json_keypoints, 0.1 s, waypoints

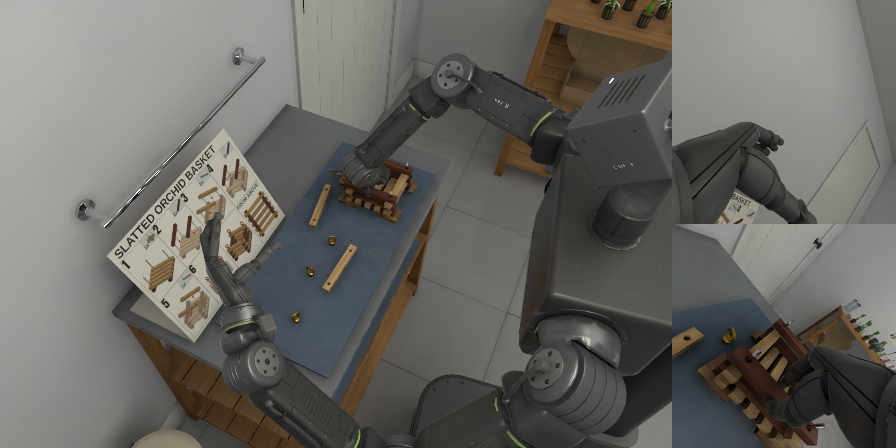R 485 -386 85, -10 2 -100, -8 -100 -1, 7, tips 16 25 104, 15 50 106, 6 38 52, -8 36 47, -18 35 43. L 567 116 510, -7 -99 15, -95 2 -30, 81, tips 13 10 103, 18 -89 104, 3 -89 105, -11 -90 102, -24 -88 86. Base. Camera 280 551 1195, 19 -57 -80, -95 -30 0
{"right": {"points": [496.3, -387.6, 204.5, 485.6, -372.5, 85.2, 483.5, -399.0, 85.0], "thumb": [15.5, 24.6, 104.4], "index": [15.0, 49.7, 105.7], "middle": [5.6, 37.8, 52.2], "ring": [-8.2, 36.3, 47.2], "little": [-18.3, 34.8, 43.2]}, "left": {"points": [575.5, 234.7, 491.8, 519.0, 117.6, 495.2, 614.9, 115.4, 525.4], "thumb": [12.6, 10.3, 103.3], "index": [17.8, -89.0, 104.3], "middle": [3.3, -89.5, 105.3], "ring": [-10.6, -90.1, 102.1], "little": [-23.6, -87.9, 85.7]}, "base": [0.0, 0.0, 0.000]}

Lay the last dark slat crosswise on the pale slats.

{"right": {"points": [496.1, -387.3, 201.7, 485.2, -375.4, 82.4, 483.6, -395.3, 82.2], "thumb": [15.5, 28.6, 103.4], "index": [14.9, 45.7, 104.7], "middle": [5.6, 37.4, 52.6], "ring": [-8.3, 36.5, 47.1], "little": [-17.7, 33.9, 43.3]}, "left": {"points": [575.9, 234.8, 491.7, 519.4, 117.7, 495.1, 615.3, 115.4, 525.4]}, "base": [-0.1, 0.1, 0.000]}
